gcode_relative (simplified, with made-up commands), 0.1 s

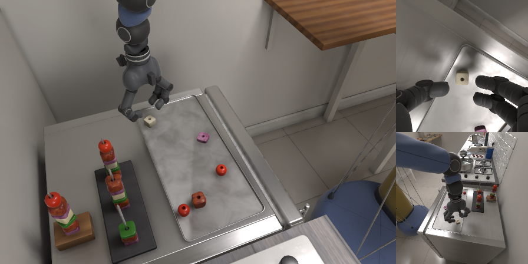R 911 -314 911, 0 0 -100, -87 -50 0, 39, tips 0 -32 158, 15 30 160, -15 30 160. Camera 971 362 1548, -20 -64 -74, -95 31 -1

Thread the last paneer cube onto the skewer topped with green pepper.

G91 G1 X-0.6 Y0.2 Z-1.7 A0.0 B0.0 C0.0 S37.9
M100 (thumb) 0.0 2.4 0.0
